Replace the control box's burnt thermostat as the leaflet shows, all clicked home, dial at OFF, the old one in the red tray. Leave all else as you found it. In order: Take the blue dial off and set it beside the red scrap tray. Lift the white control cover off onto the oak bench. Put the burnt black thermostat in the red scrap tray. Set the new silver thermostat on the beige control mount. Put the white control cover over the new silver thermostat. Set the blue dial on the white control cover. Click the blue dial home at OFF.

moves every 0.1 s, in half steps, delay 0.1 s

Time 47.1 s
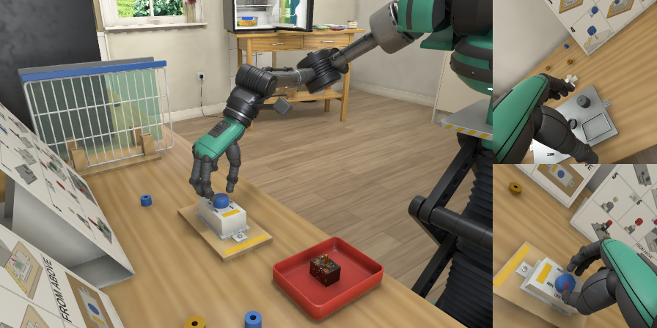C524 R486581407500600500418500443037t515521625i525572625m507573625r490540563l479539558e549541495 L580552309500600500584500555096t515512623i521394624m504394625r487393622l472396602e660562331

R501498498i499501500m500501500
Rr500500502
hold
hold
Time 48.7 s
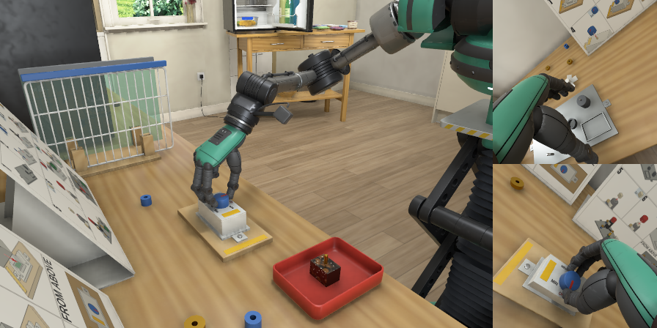C524 R486585407500600500418501442025t515527624i524567625m506566625r491540563l479539556e550542495 L580552309500600500584500555096t515512623i521394624m504394625r487393622l472396602e660562331

Rt501512497i499493498m500494498l500500499
R500496500t500504499i500498499m500498499r500500501
Rt500499500i500501500m500501500l500500501
R500498500i500502500m500502500
Rt500499500i500502500m500502500
Rt500499500i500503500m500503500
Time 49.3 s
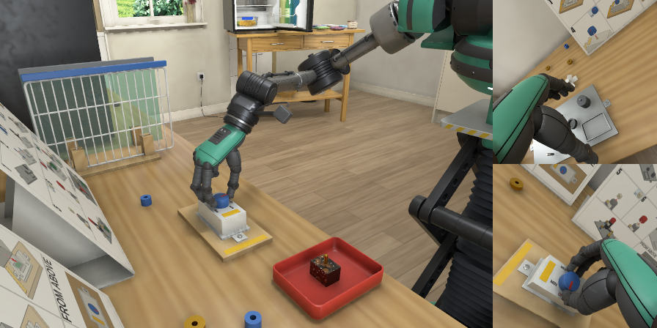C524 R486585407500600500418500443028t515524624i524568625m506567625r491540562l479539556e550542495 L580552309499600500584500555096t515512623i521394624m504394625r487393622l472396602e660562331

R500498500t500495500i500506500m500506500r500500501l500500501
R500486500t500489500i500511500m500511500r500500502l500500502
R502470501t500484500i500515500m500515500
R502444501t500482500i499517500m500518500r499500502l500500502
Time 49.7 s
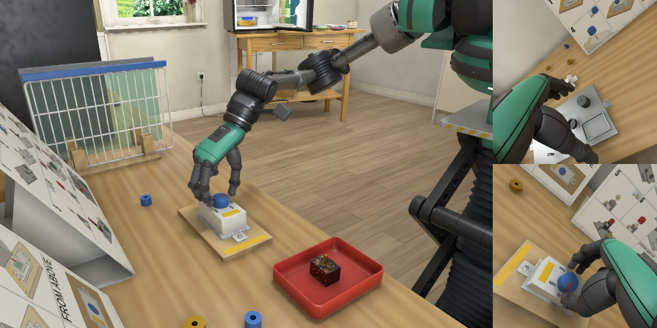C524 R486583407500600500418500443044t515518624i524576626m506576625r491540563l479539557e549542495 L580552309500600500584500555096t515512623i521394624m504394625r487393622l472396602e660562331

R506422500t500482500i499518500m501518500r499500502l500500502
R518408503t501482500i500518500m501518500
R533406504t501484498m500516500r500500501
R544412503i500509498m500511500e490468515
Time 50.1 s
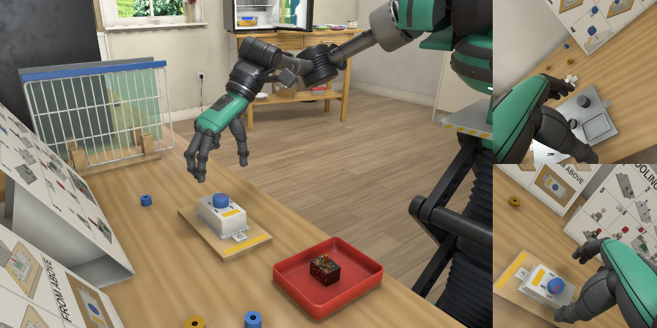C524 R488566408500600500418500443090t515495624i524600626m506598625r490540566l479539559e547538496 L580552309500600500584500555096t515512623i521394624m504394625r487393622l472396602e660562331

R547426505t500495499
R541448505
R529470502
R515486501
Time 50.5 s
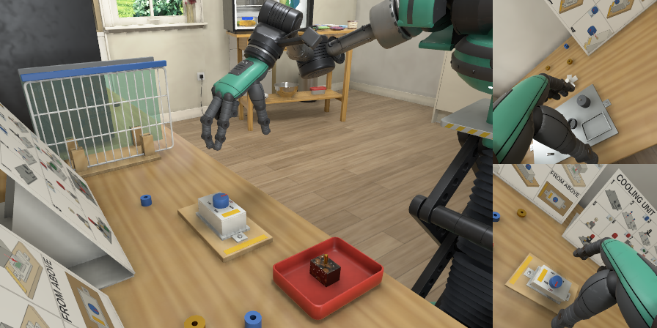C524 R497553409500600500418500443096t515487623i523602626m506606625r490540566l479539559e546533499 L580552309499600500584500555096t515512623i521394624m504394625r487393622l472396602e660562331

hold
hold
hold
hold
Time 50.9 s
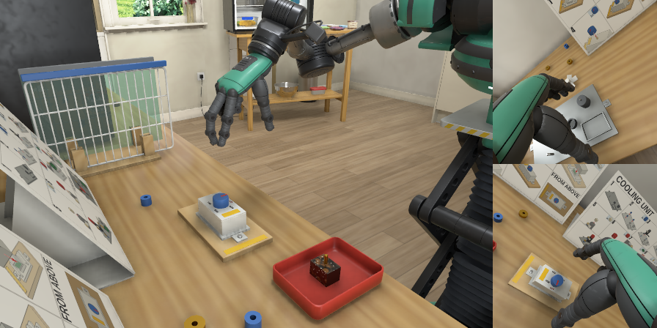C524 R498552409500600500418500443096t515488623i523602626m506606625r490540566l479539559e545532499 L580552309500600500584500555096t515512623i521394624m504394625r487393622l472396602e660562331

hold
hold
R500498500
hold
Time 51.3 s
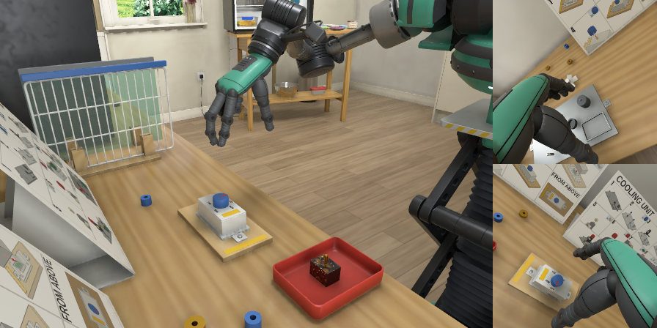C524 R498552409500600500418500443096t515488623i523602626m506606625r490540566l479539559e545532499 L580552309499600500584500555096t515512623i521394624m504394625r487393622l472396602e660562331

hold
hold
hold
hold
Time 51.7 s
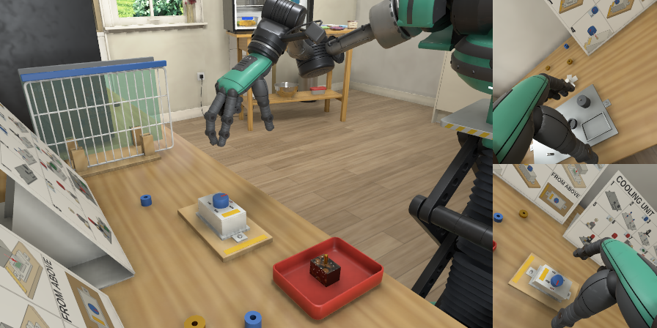C524 R498552409500600500418500443096t515488623i523602626m506606625r490540566l479539559e545532499 L580552309499600500584500555096t515512623i521394624m504394625r487393622l472396602e660562331

done
